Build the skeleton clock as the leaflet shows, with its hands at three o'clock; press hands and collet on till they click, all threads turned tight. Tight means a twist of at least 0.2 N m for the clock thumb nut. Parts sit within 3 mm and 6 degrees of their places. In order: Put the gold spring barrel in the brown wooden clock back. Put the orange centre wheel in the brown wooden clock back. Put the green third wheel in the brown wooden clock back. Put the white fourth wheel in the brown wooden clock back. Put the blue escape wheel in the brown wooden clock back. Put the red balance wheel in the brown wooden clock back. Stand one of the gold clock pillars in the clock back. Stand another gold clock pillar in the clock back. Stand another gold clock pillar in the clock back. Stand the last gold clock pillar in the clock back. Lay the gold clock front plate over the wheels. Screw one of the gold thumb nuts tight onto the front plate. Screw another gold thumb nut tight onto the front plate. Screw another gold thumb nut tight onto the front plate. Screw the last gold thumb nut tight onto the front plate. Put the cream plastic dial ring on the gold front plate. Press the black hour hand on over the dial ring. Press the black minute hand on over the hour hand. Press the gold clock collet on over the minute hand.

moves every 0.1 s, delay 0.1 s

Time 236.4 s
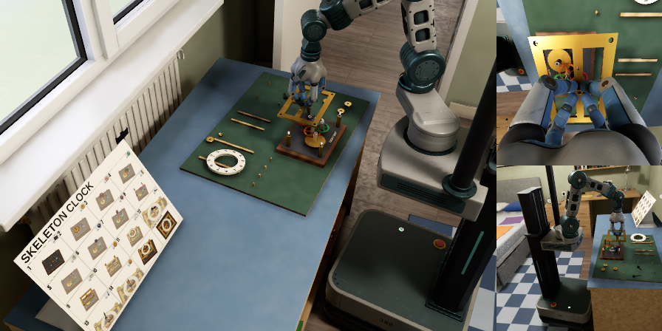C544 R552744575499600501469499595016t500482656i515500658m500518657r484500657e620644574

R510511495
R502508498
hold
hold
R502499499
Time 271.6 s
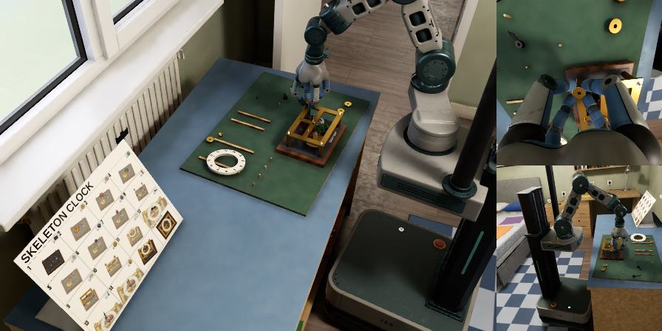C544 R556761597500600500510500401021t500480657i520500657m500520658r479500658e616650582

R501500499500555500500i490500495r513500494
R501500499500555500500
R501500500500556500500m500486494
R501500500500556500500
R501500500500556500500
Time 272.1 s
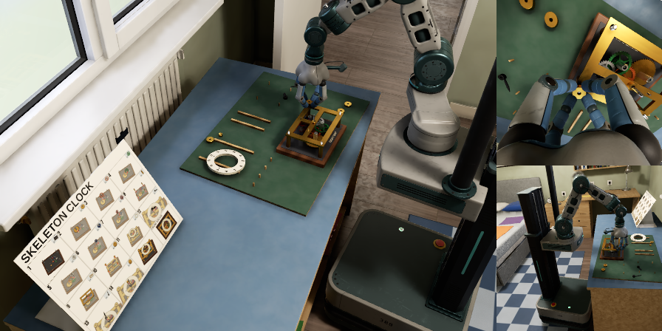C544 R556761597500600500421500439019t500481657i519500656m500519658r480500657e615650582

R501500500500556500500e488507505
R501500500500555500500
R502500500500555500500
R501500500500556500500
R502499500500556500500
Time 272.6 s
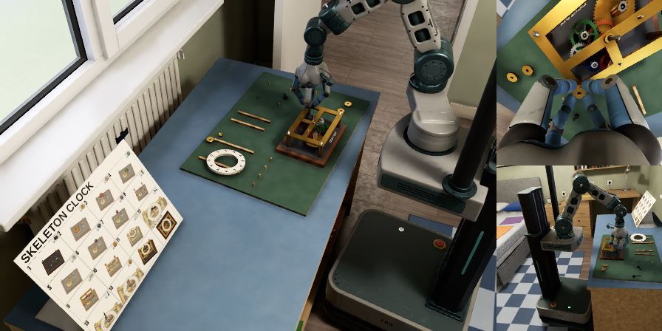C544 R556761597500600500406500535019t500481657i519500656m500519658r481500657e615650582

R502500500500556500500
R502500500500556500500
R502499500500555500500e489507505
R502499500500555500500
R502500500500556500500
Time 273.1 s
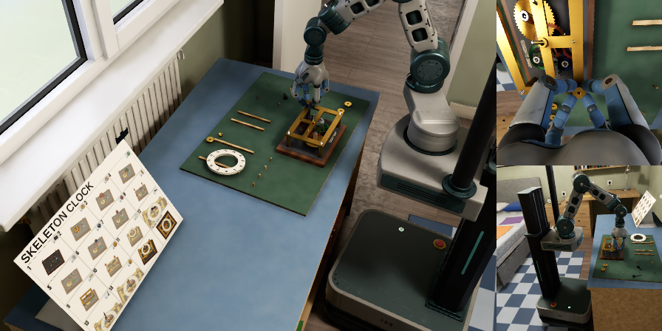C544 R556761597500600500481500598019t500481657i519500656m500519658r481500657e614650582

R502500499500556500500
R502499499501556500500
R502499499501555500500
R502500499500555500500
R502499499500556500500e488505504
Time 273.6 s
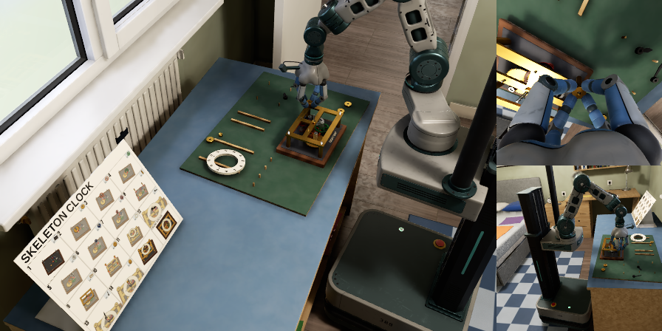C544 R556761597500600500574500568019t500481657i519500656m500519658r481500657e614649582

R502499499500552500500
R502499499500533500500
hold
R502500497500502500500i495501497m499485492r514501493
hold
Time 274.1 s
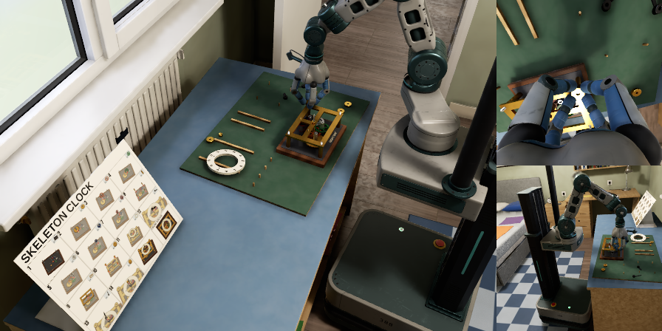C544 R556761598500600500600500504020t500481657i516500655m500520658r478500658e614649582

R502499497499499500500t500506497i497501498m499489494r511501495
R502497497499492500500t500502500i499500500m500496499r504500499
R502494497500483500500t500499500i501500500m500501500r499500500
R502494498500466500500t500497500i502500500m500504501r496500501
R501497498499452500500t500495499i504500499m500506500r494500500
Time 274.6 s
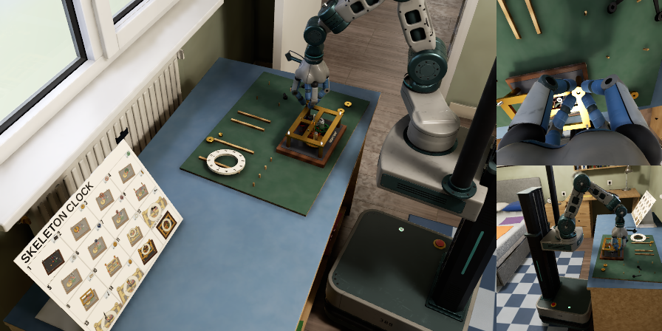C544 R556760597500600500599500516021t500480658i518500656m500520658r478500658e614648582

R501501499499445500500i503500500r496500500
R501501499500444500500i503500501m500505500
R501500499500444501500i503500501m500502499e491508505
R501500499500444501500i504500501r501500499
R502501500500443500500i503500501
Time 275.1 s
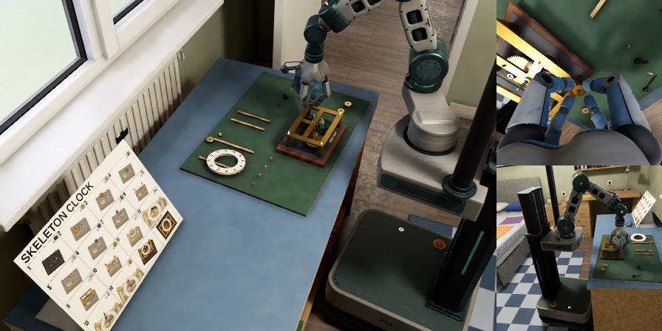C544 R556759597500600500543500590032t500475657i522500656m500526658r474500658e615649582

R501501499500443500500i502500501r501500500
R501500499500444500500
R502500499500444500500m500499500
R501501499500444500500i501500500
R501501499500444500500
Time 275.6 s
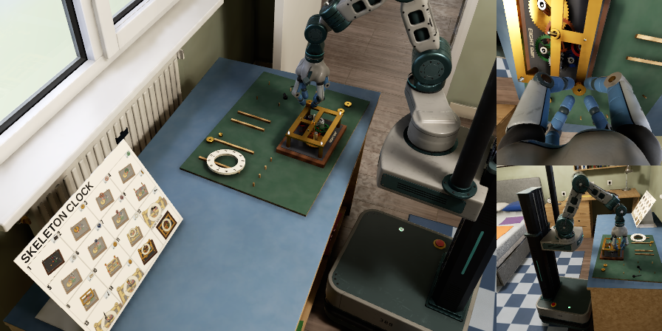C544 R556759597500600500444500583032t500475657i525500657m500526658r475500658e616649582

R501500499500444500500e489510505
R501500499500443500500
R502500499500443500500
R501500499500444500500
R501500499501444500500
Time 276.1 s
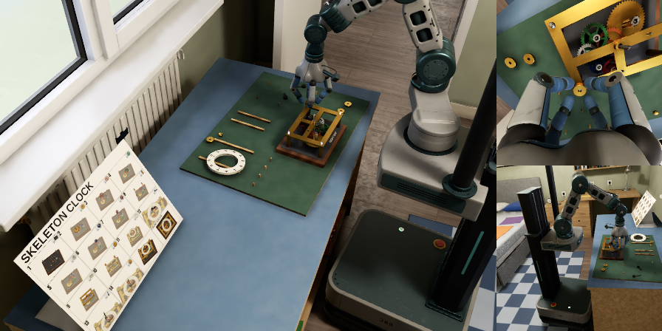C544 R556759597500600500400500494031t500475657i526500657m500525658r475500658e616650582

R501500499500444501500
R501501499500444500500
R501501500500444500500
R501500499500443500500
R501500499500443501500
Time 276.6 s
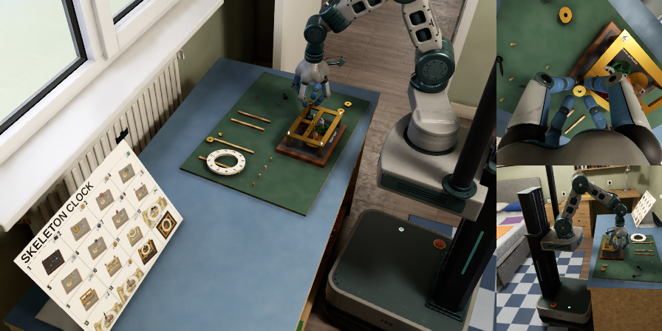C544 R556759597500600500453500412031t500475657i526500657m500525658r475500658e616650582

R502500499500444501500e491508504
R502501499501444500500
R501500499501444500500
R501500499500447500500
R502501499500467500500
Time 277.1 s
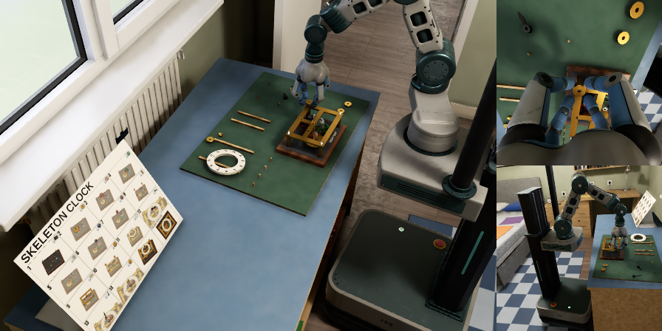C544 R556759597500600500552500415031t500475657i526500657m500525658r475500658e617651582

R502501499500488500500
hold
hold
R501503499500492500500t500504500i496500500m500495500r506500500
R501506499500485500500
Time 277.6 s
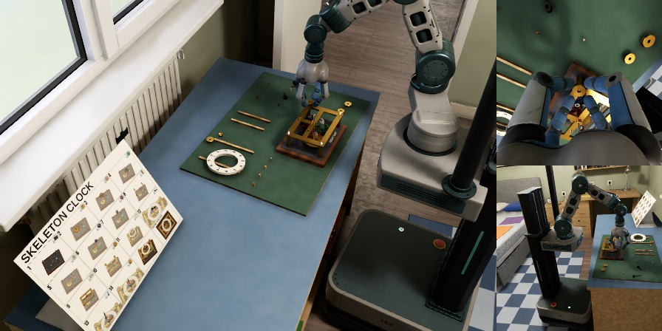C544 R556759597500600500575500434031t500475657i526500657m500525658r475500658e616650582

R501505499t500504500i496500500m500495500
R501502499500502501500t500504500i496500500m500495500r506500500
R502501499500523501500t500504501i496500501m500495500r501500500
R502501500500543500500t500502500i496500500m500500499
R501501500500553500500t500502499i497500499m500495498r506500498e488508505
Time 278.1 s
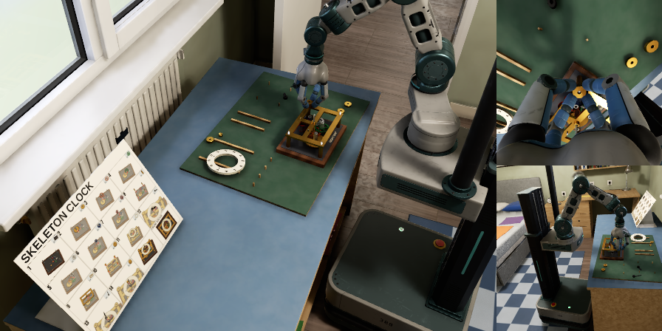C544 R556761597500600500575500434021t500480658i521500658m500520658r480500658e616651582

R501501500500555500500t500508495i489500494m500487493r515500493
R502501499500555500500t500512493i482500490m500479489r522500489
R501501499500556499500t500513493i480500489m500477488r524500487
R502500499500556500500r523500487
R502500499500555500500
